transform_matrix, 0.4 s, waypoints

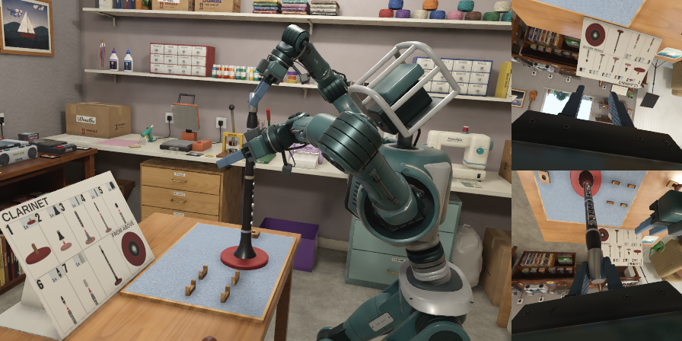R 452 6 499, 48 18 -86, -37 93 -1, 26. L 470 188 358, 88 1 -48, 0 100 1, 45. Base. Camera 166 1173 586, 22 -95 -23, -97 -24 6
right matrix: -0.792 -0.373 0.484 0.452 -0.324 0.928 0.184 0.006 -0.517 -0.012 -0.856 0.499; gripper: 0.026
left matrix: -0.484 -0.004 0.875 0.470 0.005 1.000 0.007 0.188 -0.875 0.008 -0.484 0.358; gripper: 0.045
base: 0.000 0.000 0.000

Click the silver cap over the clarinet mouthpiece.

right matrix: -0.790 -0.373 0.486 0.451 -0.324 0.928 0.186 0.006 -0.520 -0.011 -0.854 0.498; gripper: 0.044
left matrix: -0.483 -0.004 0.876 0.470 0.005 1.000 0.007 0.188 -0.875 0.008 -0.483 0.358
